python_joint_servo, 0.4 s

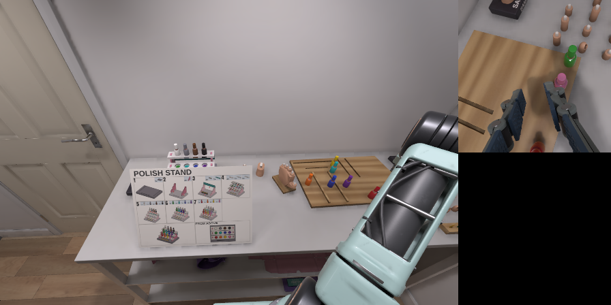R joints 48 54 -6 67 6 27 0, 512 -612 139, 32 -43 -84, -81 -58 -1, 31. Torso joints 417. Base. Head -2 40. Camera 4 132 713, 76 -3 -65, -3 -100 0
arm.servo_j([0.840, 0.942, -0.102, 1.172, 0.112, 0.465, -0.008])
arm.gripper.move(0.031)
torso.move(0.417)
base.move(0.000, 0.000, 0.000)
head.move(-0.034, 0.703)

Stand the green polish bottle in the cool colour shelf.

arm.servo_j([0.937, 1.165, -0.124, 0.778, 0.127, 0.604, 0.007])
